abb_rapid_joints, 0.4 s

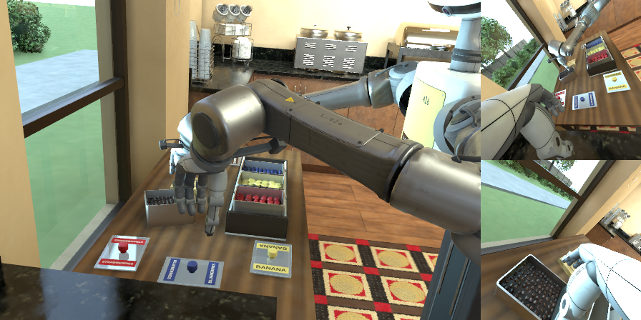R joints 66 26 -69 80 39 -110 125, 734 -139 131, 1 -4 -100, 43 -90 4, 104, tips 8 -18 129, 24 119 132, 6 121 131, -11 121 127. L joints 46 86 -34 113 109 -64 -23, 577 363 303, 0 0 -100, -50 86 0, 57, tips 13 -14 134, 25 -87 136, 7 -87 135, -11 -88 131. Torso joints 722. Base. Camera 482 989 660, 6 -93 -37, -99 -9 7
T_ROB_R: MoveAbsJ [66.3,25.8,-69.0,79.7,39.3,-109.8,124.7], vmax, fine, tool0;
T_ROB_R: g_MoveTo 103.7;
T_ROB_R: Set_thumb [7.9,-17.8,128.7];
T_ROB_R: Set_index [24.3,118.8,132.3];
T_ROB_R: Set_middle [6.3,120.7,131.0];
T_ROB_R: Set_ring [-11.3,120.9,127.1];
T_ROB_L: MoveAbsJ [46.4,85.6,-34.0,113.2,109.3,-63.7,-22.9], vmax, fine, tool0;
T_ROB_L: g_MoveTo 56.9;
T_ROB_L: Set_thumb [12.6,-14.1,133.7];
T_ROB_L: Set_index [24.9,-87.2,135.6];
T_ROB_L: Set_middle [6.7,-87.2,135.4];
T_ROB_L: Set_ring [-10.9,-88.4,131.3];
Set_torso [722.3];
Set_base [0.0,0.0,0.0];

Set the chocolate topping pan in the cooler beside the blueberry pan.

T_ROB_R: MoveAbsJ [67.9,21.4,-68.0,71.1,40.7,-110.6,127.3], vmax, fine, tool0;
T_ROB_R: Set_thumb [8.4,-18.0,128.7];
T_ROB_R: Set_index [24.7,123.5,129.4];
T_ROB_R: Set_middle [6.3,120.5,130.4];
T_ROB_L: MoveAbsJ [46.5,85.6,-34.0,113.3,109.3,-63.7,-22.8], vmax, fine, tool0;
T_ROB_L: g_MoveTo 56.7;
T_ROB_L: Set_thumb [12.2,-14.4,133.7];
T_ROB_L: Set_index [24.9,-86.8,135.6];
T_ROB_L: Set_middle [6.7,-87.0,135.4];
T_ROB_L: Set_ring [-10.9,-88.3,131.3];
Set_base [0.0,-0.1,0.0];
